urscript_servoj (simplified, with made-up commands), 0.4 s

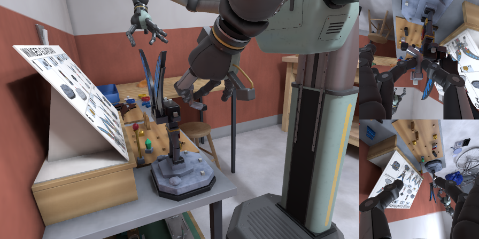R joints 127 73 -109 97 -78 38 -38, 521 -351 346, 18 56 -81, -95 33 1, 56, tips 0 -38 145, 23 101 131, 0 36 147, -23 101 131. L joints 116 67 -123 109 -38 31 -25, 534 210 231, 14 -69 -71, 98 20 0, 5, tips 0 13 144, 23 -78 145, 0 -11 146, -23 -84 143. Torso joints 748. Base. Camera 706 629 345, -29 -89 -34, -94 34 -8
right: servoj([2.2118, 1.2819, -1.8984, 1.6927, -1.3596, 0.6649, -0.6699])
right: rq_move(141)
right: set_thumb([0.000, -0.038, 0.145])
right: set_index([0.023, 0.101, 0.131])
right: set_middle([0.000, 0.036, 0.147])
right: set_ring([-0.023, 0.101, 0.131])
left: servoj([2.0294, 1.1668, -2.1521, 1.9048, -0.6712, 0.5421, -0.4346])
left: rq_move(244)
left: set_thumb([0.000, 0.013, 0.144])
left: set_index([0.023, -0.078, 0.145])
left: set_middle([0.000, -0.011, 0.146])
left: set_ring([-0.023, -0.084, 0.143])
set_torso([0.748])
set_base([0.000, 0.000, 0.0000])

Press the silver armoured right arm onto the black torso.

right: servoj([2.2129, 1.2832, -1.8979, 1.6946, -1.3608, 0.6646, -0.6692])
right: rq_move(140)
right: set_index([0.023, 0.103, 0.129])
right: set_middle([0.000, 0.036, 0.146])
right: set_ring([-0.023, 0.102, 0.129])
left: servoj([1.9380, 1.1121, -2.1645, 1.7866, -0.6161, 0.5645, -0.4994])
left: rq_move(255)
left: set_thumb([0.000, -0.007, 0.134])
left: set_middle([0.000, 0.017, 0.129])
left: set_ring([-0.023, -0.089, 0.140])
set_base([0.000, 0.000, 0.0002])
